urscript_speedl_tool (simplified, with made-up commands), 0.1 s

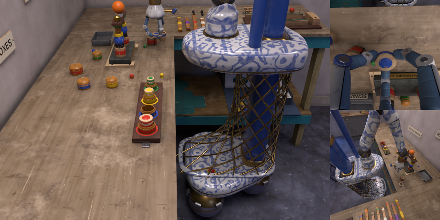R -56 592 1573, 0 100 0, -53 0 -85, 31, tips 0 -23 145, 21 12 145, -20 12 145. Base. Camera 1517, -1 55 83, 100 2 0

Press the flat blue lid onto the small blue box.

speedl(in_tool([0.000, 0.000, 0.000, 0.00, 0.00, 0.00]), a=5)
rq_move(225)
set_thumb([0.000, 0.000, 0.000])
set_index([0.000, 0.000, 0.000])
set_middle([0.000, 0.000, 0.000])
set_base([0.000, -0.061, 0.00])
